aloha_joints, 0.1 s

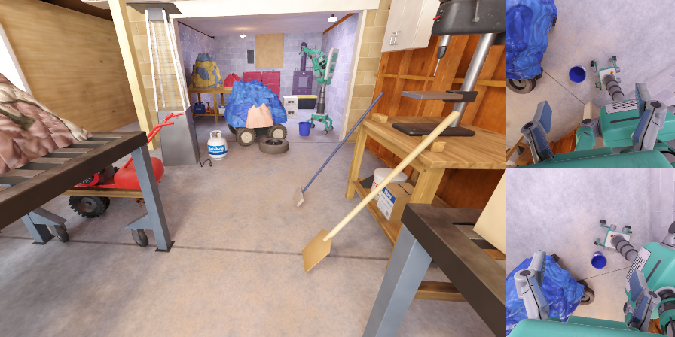R joints 167 -5 11 57 2 -109 102, 434 -186 1458, 0 0 -100, -100 0 0, 116. L joints 161 4 33 52 -15 -114 25, 438 182 1471, 0 0 -100, 0 -100 0, 116. Torso joints 338. Base. Camera -1661 4692 1344, 55 -72 -43, -80 -60 -2
[2.812, 0.073, 0.582, 0.901, -0.262, -1.985, 0.433, 1.00, 2.919, -0.082, 0.184, 1.000, 0.042, -1.906, 1.782, 1.00, 0.338, 0.000, 0.000, 0.000]

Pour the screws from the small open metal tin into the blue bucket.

[2.813, 0.074, 0.582, 0.902, -0.261, -1.985, 0.434, 1.00, 2.919, -0.083, 0.185, 0.999, 0.043, -1.907, 1.783, 1.00, 0.338, 0.052, 0.001, -0.017]
